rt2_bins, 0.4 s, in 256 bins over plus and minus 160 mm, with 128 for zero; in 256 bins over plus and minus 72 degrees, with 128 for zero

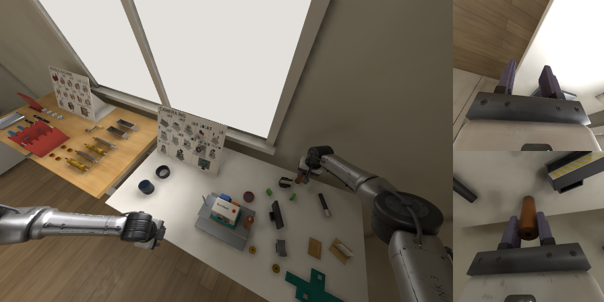R 664 -323 85, 0 0 -100, 26 97 0, 31. L 280 299 89, 0 0 -100, 100 -1 0, 44. Base. Camera 233 12 780, 59 9 -80, 16 -99 0

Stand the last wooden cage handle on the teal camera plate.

0 128 128 162 128 128 128 254 128 128 128 128 128 128 135 128 128 128
